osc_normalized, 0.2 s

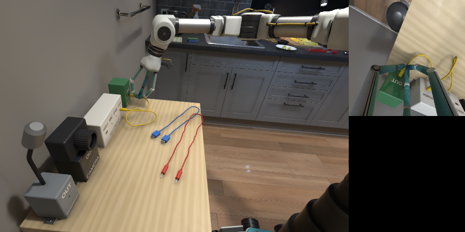R 714 -334 49, 34 2 -94, -6 100 0, 2, tips 0 -11 198, 1 2 200, -8 5 198. Camera 481 338 445, 9 -81 -58, -99 -15 6

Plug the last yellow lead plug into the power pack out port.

[0.007, -0.005, 0.004, 0.000, 0.000, 0.000, 1.00, 0.000, 0.019, -0.005, -0.023, -0.015, -0.009, 0.024, -0.015, -0.009]
